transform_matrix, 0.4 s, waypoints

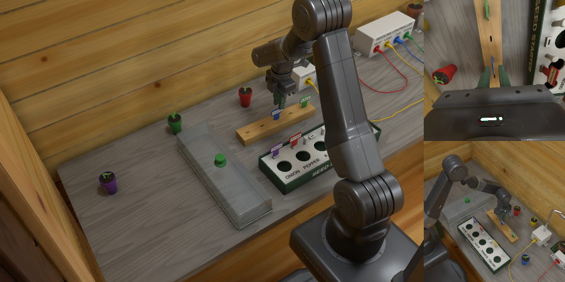R 574 -141 115, 0 -1 -100, -100 3 0, 18. Base. Camera -254 555 1077, 61 -31 -73, -51 -86 -6
matrix: -0.031 -1.000 -0.001 0.574 -1.000 0.031 -0.006 -0.141 0.006 0.001 -1.000 0.115; gripper: 0.018
base: 0.000 0.000 0.000

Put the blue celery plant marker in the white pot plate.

matrix: -0.033 -0.999 0.003 0.579 -0.999 0.033 -0.002 -0.139 0.002 -0.003 -1.000 0.072
